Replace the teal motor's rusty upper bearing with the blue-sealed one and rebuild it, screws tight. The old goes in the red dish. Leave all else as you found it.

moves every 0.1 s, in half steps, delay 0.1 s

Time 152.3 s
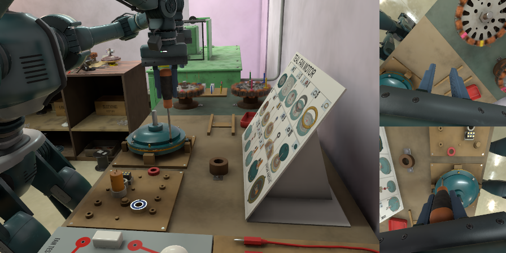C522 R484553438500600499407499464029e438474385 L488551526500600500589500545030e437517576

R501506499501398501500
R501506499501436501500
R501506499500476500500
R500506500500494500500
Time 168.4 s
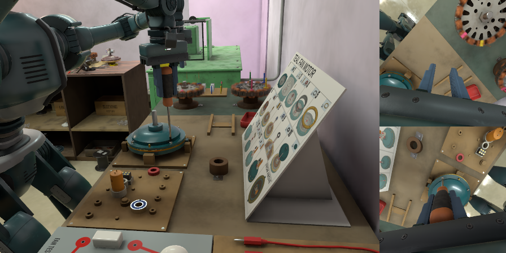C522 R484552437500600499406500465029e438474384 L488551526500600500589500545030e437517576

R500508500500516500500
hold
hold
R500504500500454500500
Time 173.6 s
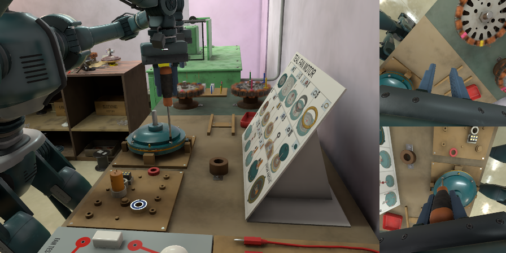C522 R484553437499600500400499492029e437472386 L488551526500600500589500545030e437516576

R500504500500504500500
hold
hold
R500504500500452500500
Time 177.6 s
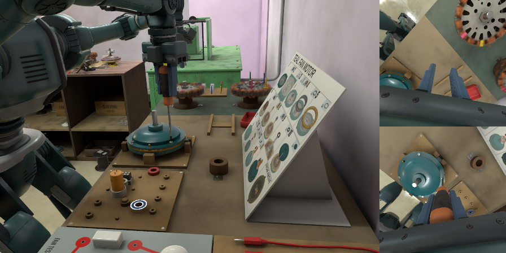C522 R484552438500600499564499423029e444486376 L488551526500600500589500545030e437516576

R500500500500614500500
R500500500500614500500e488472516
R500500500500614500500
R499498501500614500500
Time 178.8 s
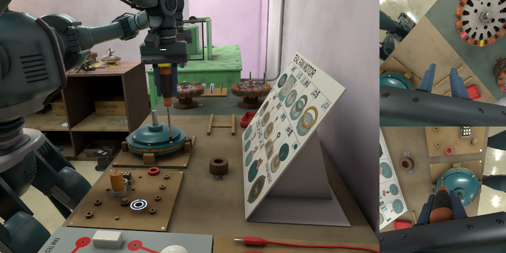C522 R484552438500600500400500509029e436471387 L488551526500600500589500545030e437516576

hold
hold
R500504500501454501500
R500504500501408501500
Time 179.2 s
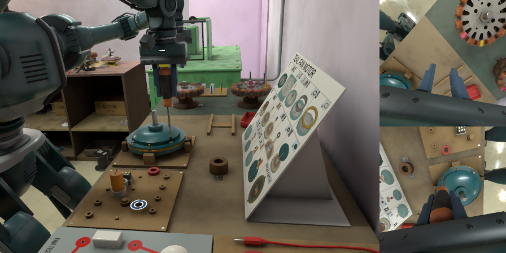C522 R484552438500600499400500509029e437471387 L488551526500600500589500545030e437516576

R500504500501388501500
R500504500501386501500e515528476
R500504500501386501500
R500504500501386501500
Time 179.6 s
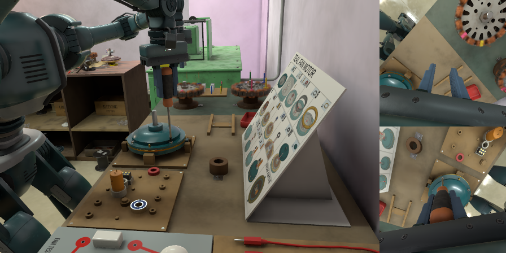C522 R484552438499600499424499435029e440477382 L488551526500600500589500545030e437517576

R501504499501386501500
R501504499501386501500
R501504499501386501500
R501504499501386501500e511526486
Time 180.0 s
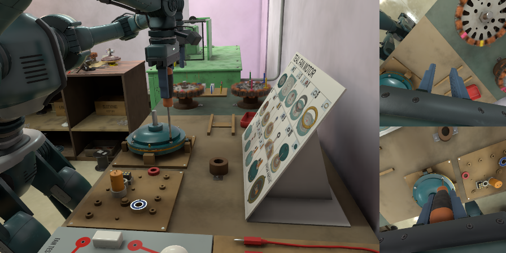C522 R484552438499600498506498400029e443484378 L488551526500600500589500545030e437517576

R501504499501386501500
R500504500500386500500
R500504500500386500500
R501504499501386501500
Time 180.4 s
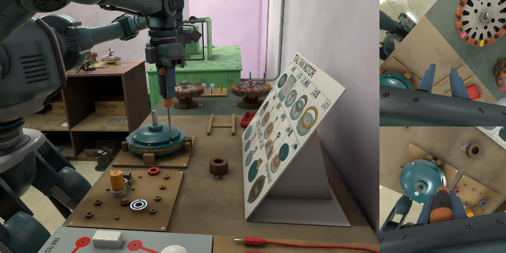C522 R484552438499600498570499429029e445489376 L488551526500600500589500545030e437517576

R501504499501386501500e508522491
R501504499501386501500
R500502500501386501500
R501502499501386501500
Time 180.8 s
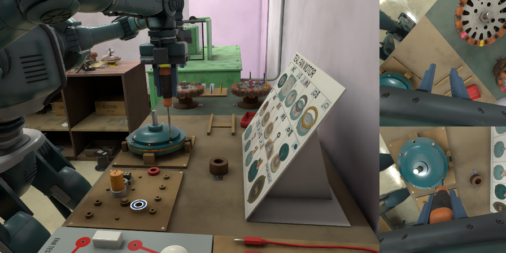C522 R484553438500600498599501514029e447493374 L488551526500600500589500545030e437516576

R501502499500388500500
R500502500501388499500
R500502500501386501500e504516496
R501500499501394501500
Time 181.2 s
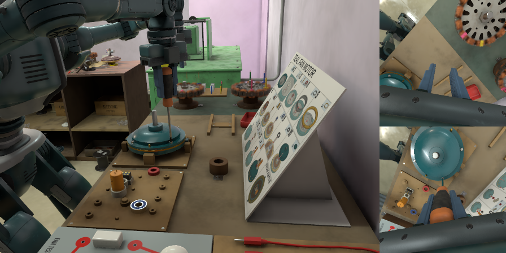C522 R484553438500600499566501576029e448497373 L488551526500600500589500545030e437516576

R500500500500434500500
R500500500500476500500
hold
hold
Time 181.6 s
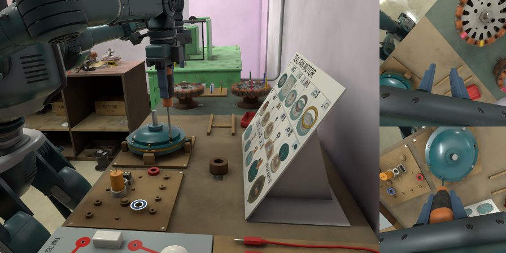C522 R484553438500600499530501595029e448499373 L488551526500600500589500545030e437517576

R500492500500506500500
R500484500500518500500
R500484500500550500500
R500492500500582500500
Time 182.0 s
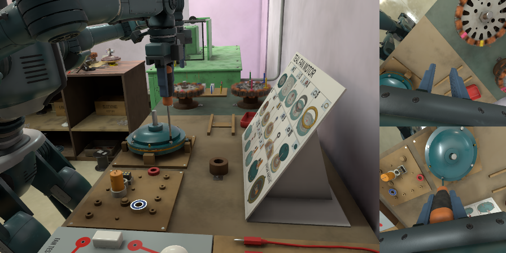C522 R484550437500600499547501588029e448497373 L488551526500600500589500545030e437516576

R500496500499596499500
R500494500499594499500e493478504 L500500497500500500524
R501478499500560500500 L495502479500492500500
R507464493503524500500 L490506455500482500500
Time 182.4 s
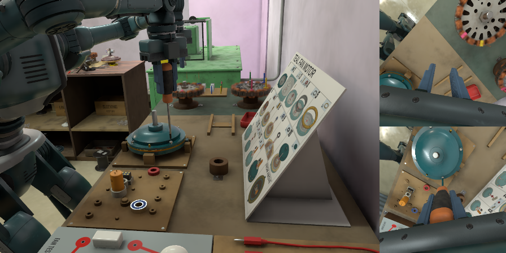C522 R484548437500600498589501546029e447493374 L487551524500600500588500547044e438516576

R519470477506514500500 L487510432500472500500
R531486458510520501500 L484512418500468500500
R541502448514528502500 L483512413500466500500
R547508442514530502500 L482512411500464500500e547490459
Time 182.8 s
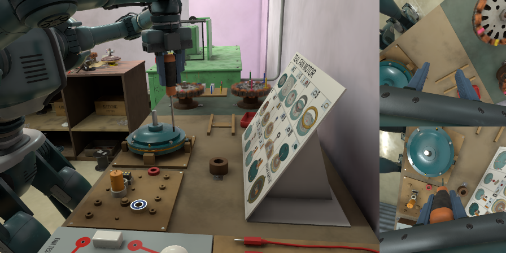C522 R489544432499600504594499535029e445494368 L485553511500600500578500563054e446516570

R548512441514530502500 L482512411500462500500e548486452
R549512442514530502500 L483512413500464500500
R549512442514530502500 L483512413500464500500
R548512444516530501500 L483512413499464499500
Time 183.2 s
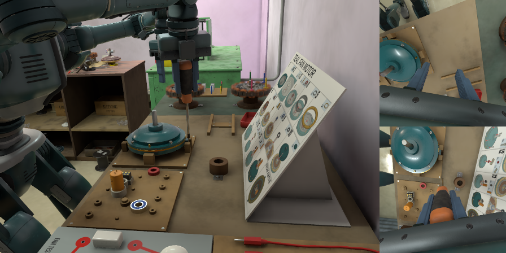C522 R500547418500599516599499510029e443499361 L481556489500600500556500583054e457514558

R547512442516530501500 L482512414499464499500
R545514444514528502500 L482512414500464500500
R538526454516524501500e495520485 L482514411500464500500e540490425
R529540467517518500500 L484514416499464499500e532490426
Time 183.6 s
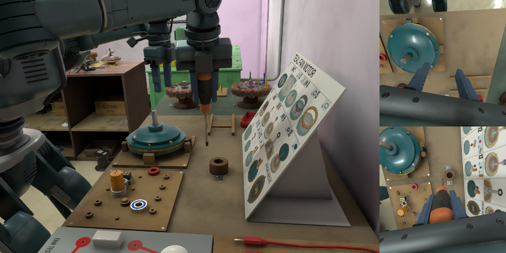C522 R509550407502597526600500491029e442504357 L478558473500600501535499594054e466512543

R517542483513510498500 L485508431499470499500e524494437
R507538496510504498500 L490506449499478501500e516496454
R500524503 L495504473499488501500
hold
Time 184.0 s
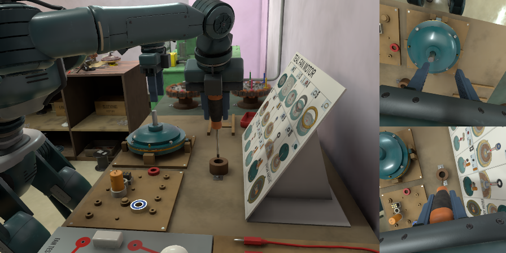C522 R512559404505594535599500485029e441509354 L475560459499600501515500599054e469511533

L499500499499500499500
L500500500
R500502500503500500500
R500512497508500500500
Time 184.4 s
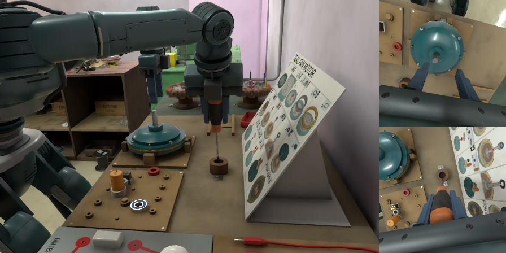C522 R512559404505593535599500485029e441509353 L475560459500600500515500599054e469511533

R500524494516500498500
R500534494520500497500
R498538496521500495500
R499538499520500497500
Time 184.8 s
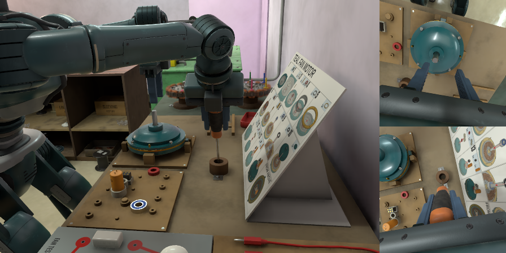C522 R512564403507589545599500485029e439516349 L475560459500600500515500599054e469511533

R501536499516500498500
R501530501510500498500
R500520503507500498500
hold
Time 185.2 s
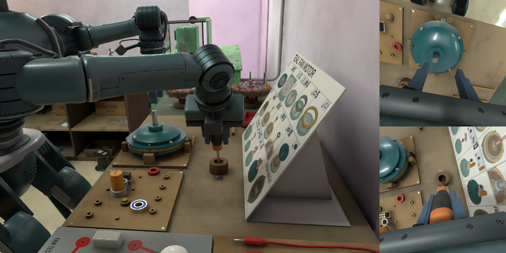C522 R512571403508584554599500485029e437522347 L475560459500600500515500599054e469511533

R500502500
hold
hold
R500502500499500501517
hold
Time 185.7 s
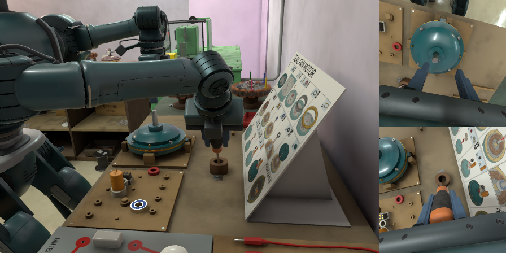C522 R512572404508583555599500485029e438522347 L475560459500600500515500599054e469511533

hold
hold
hold
hold
R500486500 L497506494
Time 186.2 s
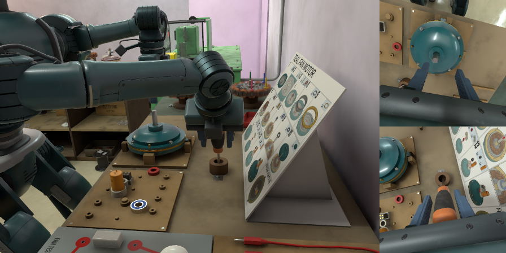C522 R512572404508583555599501485046e438522347 L475560459500600500515500599054e469511533

R500464500 L491518486
R500436500 L488536481
R500410500 L488556481497498500500
R494408500499498499479 L490566485
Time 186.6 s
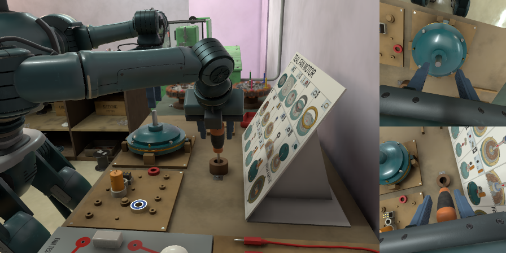C522 R512562403508583555599501485046e438516347 L473566456500600500515500599054e471515530

R486426500497496500500 L494562492
R474452498493490499500 L500548497
R467474497484480496500 L500534500
R460490495479472494500 L500520500500500500460
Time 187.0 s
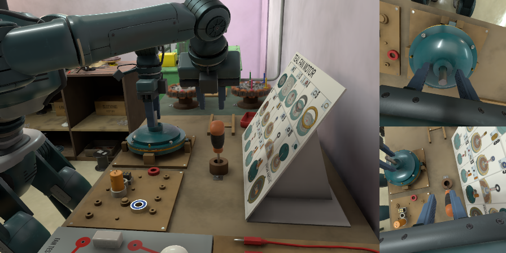C522 R507548403505586550600498493025e436510347 L472578454500600499514501599054e471521529

R453500494477470495500 L500510500500500500460
R450504491477470495500e483478489 L501502501500500500460
R450504491477470495500 L500500500500500500460
R449504493477472495500 L500500500500500500490
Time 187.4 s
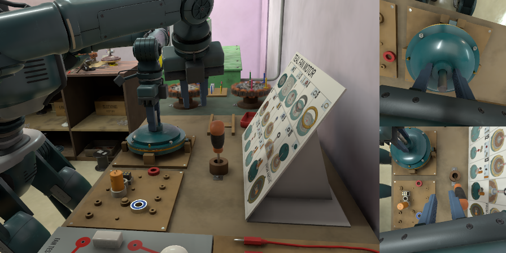C522 R498548402500593537599495513025e433506345 L472580454500600499514501599043e471522529

R449504493477472495500 L500500500500500500490
R450502491477470495500 L500500500500500500490
R452502493477470495500
R452502493477472495500
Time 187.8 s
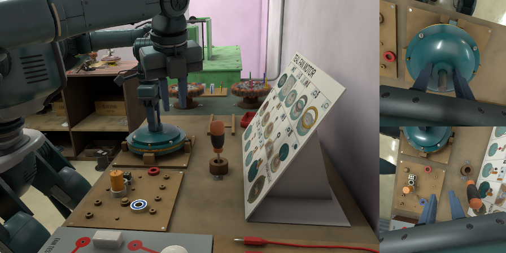C522 R487549400498598520593495535025e430503343 L472580454500600499514501599042e471522529

R450502491477472495500
R452502493479472496500
R457502495482474496500
R470502497486480498500
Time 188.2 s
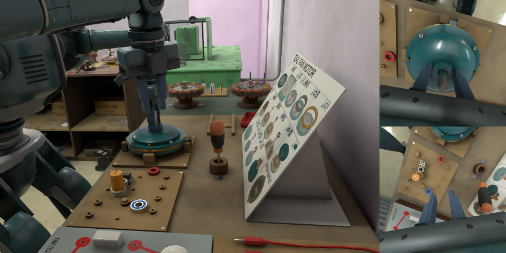C522 R475550399499600502583499556025e427501341 L472580454500600499514501599042e471522529

R486500498
hold
hold
hold
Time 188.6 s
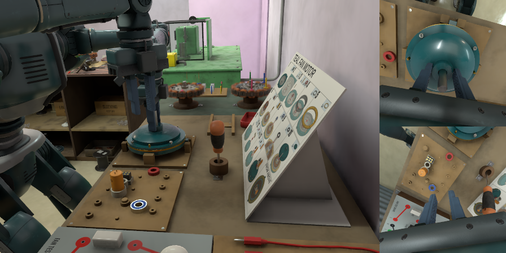C522 R474550398500600499580501560025e427500341 L472580454500600499514501599042e471522529

L500496500
L500492500
L500488500501500499500
L500486500
L500484500
L501484499
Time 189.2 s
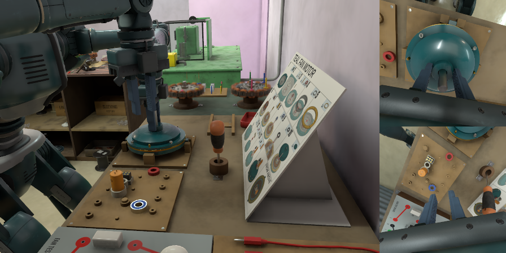C522 R474550398499600500580501559025e427500341 L472579454500600500514500599042e471521529

L500484500
hold
L500488500
L500488500
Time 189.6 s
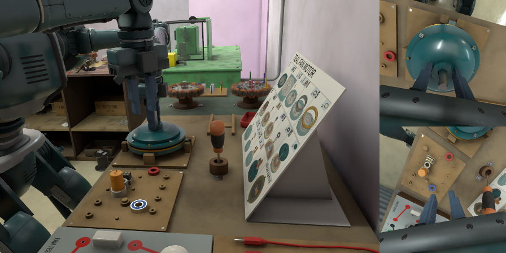C522 R474550398499600500580501559025e427500341 L472578454500600500514500599042e471521529

hold
L500488500
hold
L499490499
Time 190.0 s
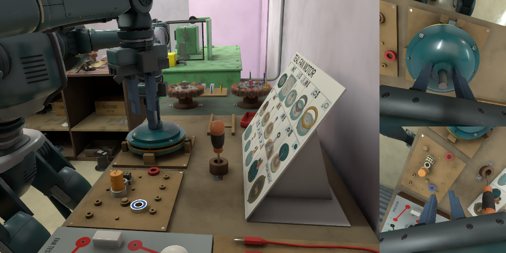C522 R474550398499600499580501560025e427500341 L472578454500600500514500599042e471520529

L499494499497500500500
hold
L500498500
L500498500500500500500
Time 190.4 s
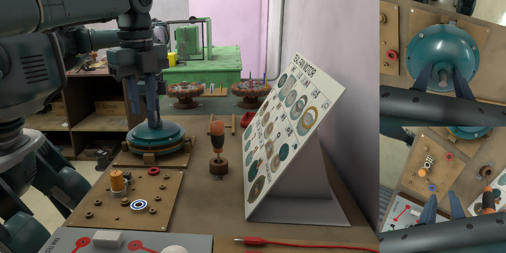C522 R474550398499600499580501559025e427500341 L472577454500600499514501599042e471520529

hold
L500494500
L500486500
L500472500
L500458500e499468499
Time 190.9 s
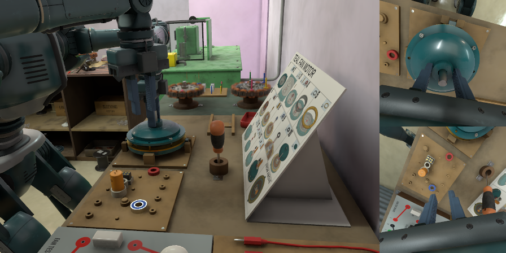C522 R474550398499600499580501559025e427500341 L472574454500600499514501599042e471519530

Re499492501 L497444500501500501500e497464497
L499426501
L500410506
L502402510
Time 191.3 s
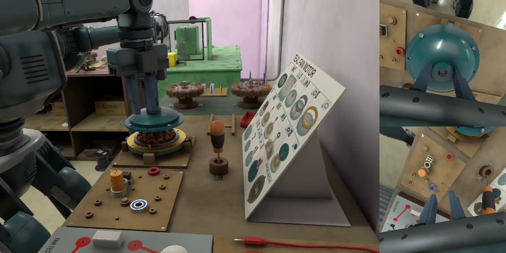C522 R474550398500600499580501559025e427499341 L472562454500600499514501599042e470511529

L507422539
L512458575
L515494600
L517516604e460518594
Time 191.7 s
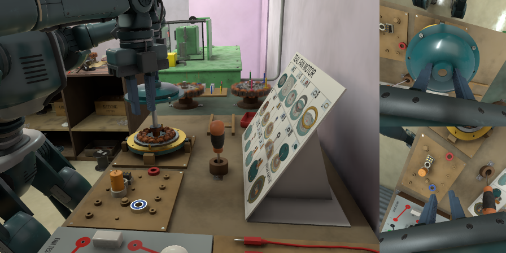C522 R474550398499600500580501559025e427499341 L474549468500600499514501599042e466508542

L517528604e453522593
L516532603e447524588
L515538600
L515546594
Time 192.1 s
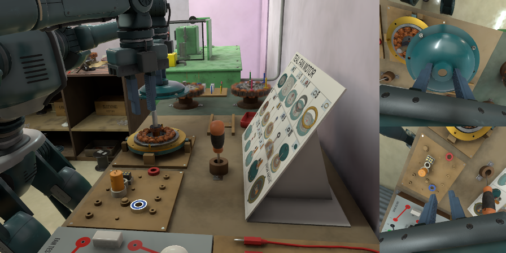C522 R474550398499600500580501559025e427499341 L477555488500600499514501599042e454514561

L512564577
L509582555
L505596532
L503602511
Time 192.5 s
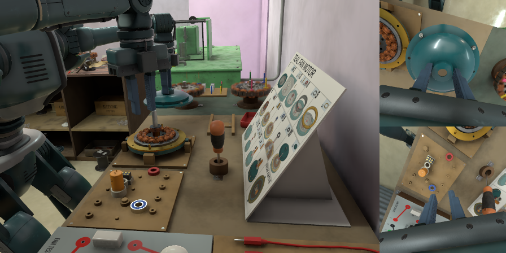C522 R474550398499600500580501559025e427499341 L480571503500600499514501599042e446522570

L499590501e499522501
L499566499
L501540499
L501526499
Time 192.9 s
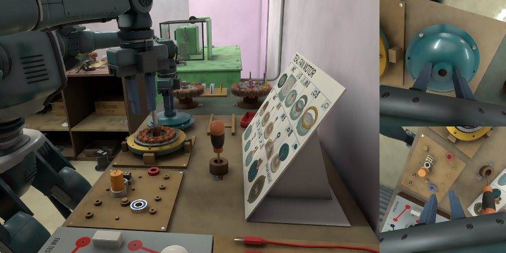C522 R474550398499600500580501559025e427499341 L480589504500600499514501599042e446526570

L500512500
hold
hold
L499502499500500500511
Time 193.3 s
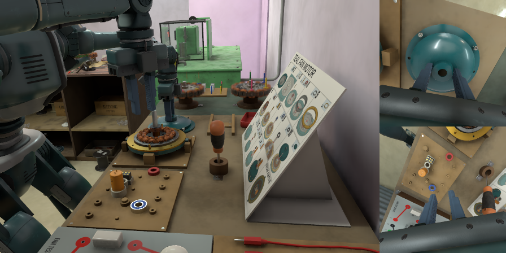C522 R474550398500600500580501559025e427499341 L480591504500600499514501599042e446527570

hold
hold
hold
R500502506 L500494500
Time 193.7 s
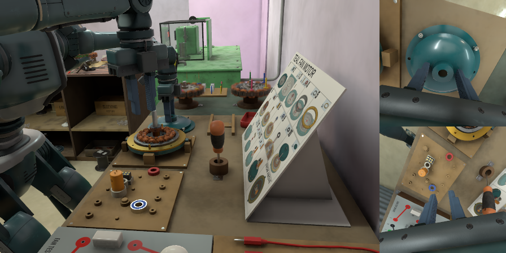C522 R474550398500600500580501559025e427499341 L480591504500600499514501599053e446527570

R499506524 L500472500
R500510547 L501444501
R501516572 L501416501
R498522589500498500500 L499398501
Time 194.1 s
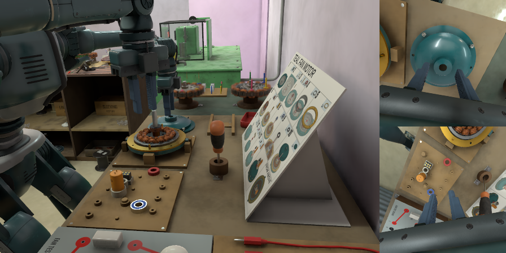C522 R474552408500600499580501559025e432499346 L480580504500600499514501599053e446524570

R497524596 L499390501
R500522596 L502398504500500500489
R500524596e546496574 L503418511500502500500
R498524598 L505440521500508500500
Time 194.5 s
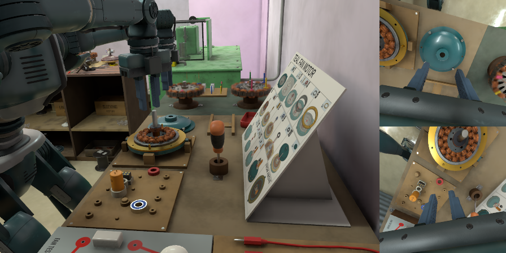C522 R474558430499600499580501560025e443499361 L480558505501600499516501599053e445517570

R497522596 L505462527500520500500
R498520586500498500500 L504478528500532500500e483490512
R499516568 L504488531501538501500
R500512544 L505490535501538501500
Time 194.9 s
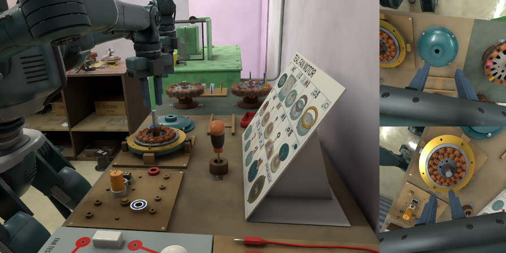C522 R473561446499600498579502561025e450500377 L481553511500600499535501594042e442515573

R499506521 L507492537500538500500
L508494541500538500500
L507496542500538500500
L505496541500536500500
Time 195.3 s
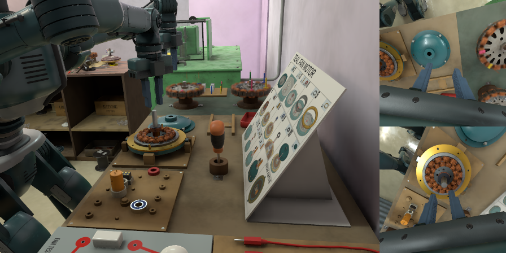C522 R473562449500600499579501561025e451500379 L482552519500600499560501580042e437516576

L507496539500534500500
L505496532501530499500
L503498517
L502500504500504500500
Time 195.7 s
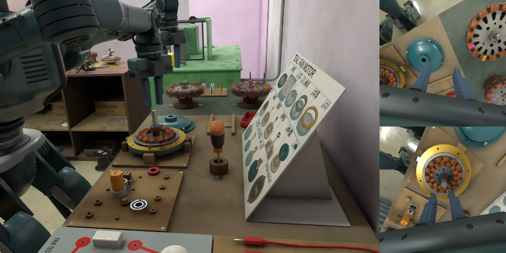C522 R473562449500600499579501561025e451500379 L483551526500600499574500567042e434517578

L500500500
hold
R500502503
R498512514
R494530524
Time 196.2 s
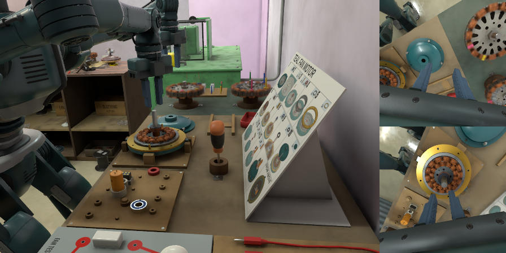C522 R473562449500600499579501561025e451501380 L483551526500600499574501567042e434517578

R494552521
R498564514
R499560507
R499546501
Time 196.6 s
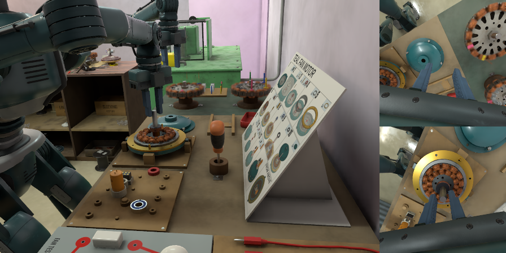C522 R472575453499600498579501561025e453507383 L483551526500600499574501567042e434517578

R499530501
R499516501
R500506500
hold
